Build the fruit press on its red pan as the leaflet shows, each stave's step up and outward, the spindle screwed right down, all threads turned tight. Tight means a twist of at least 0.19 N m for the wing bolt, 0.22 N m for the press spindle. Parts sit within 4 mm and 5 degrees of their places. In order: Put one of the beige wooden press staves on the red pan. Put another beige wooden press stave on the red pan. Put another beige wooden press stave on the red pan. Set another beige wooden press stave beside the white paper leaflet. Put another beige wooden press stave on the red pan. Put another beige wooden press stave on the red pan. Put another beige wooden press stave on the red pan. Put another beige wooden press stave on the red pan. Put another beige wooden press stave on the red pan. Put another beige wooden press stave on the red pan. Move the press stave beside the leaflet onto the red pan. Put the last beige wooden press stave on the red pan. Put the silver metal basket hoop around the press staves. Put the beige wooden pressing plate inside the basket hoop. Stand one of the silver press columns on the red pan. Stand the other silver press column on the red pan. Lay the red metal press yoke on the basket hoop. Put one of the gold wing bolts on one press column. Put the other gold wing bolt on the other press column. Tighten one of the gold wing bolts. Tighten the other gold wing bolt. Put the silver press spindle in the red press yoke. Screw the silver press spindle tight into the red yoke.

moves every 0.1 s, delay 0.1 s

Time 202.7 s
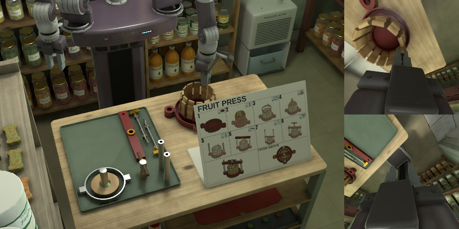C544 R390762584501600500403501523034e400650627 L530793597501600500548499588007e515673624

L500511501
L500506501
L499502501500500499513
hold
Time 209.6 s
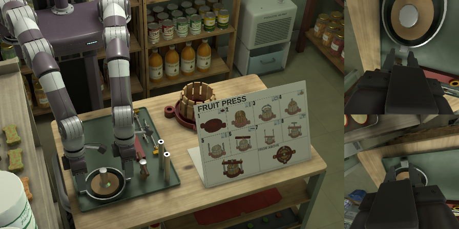C544 R419812487503598481468519593037e387722552 L457811500502598481468519593036e448723573

hold
R499498502
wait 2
R499499501
R499500501 L500499502
R498504503 L500504502
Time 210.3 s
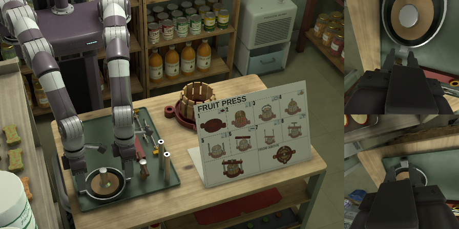C544 R419812487503598481468519593037e387721552 L457811500502598481468519593036e448723573

R497509504500501500500 L499509503
R497513504 L499512503
R498515502 L500513502499500500500
R499513501 L500513502
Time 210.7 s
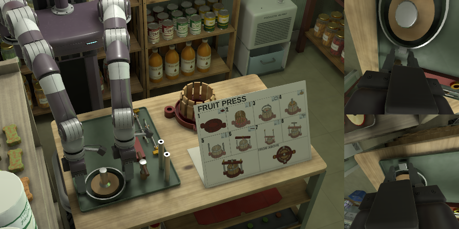C544 R418816488503598481468519593037e387724552 L457814500502598481468519593036e448726573

R500511502 L500510502
R500506502 L499505501
R500501501500500500463 L499501502500500500464
hold
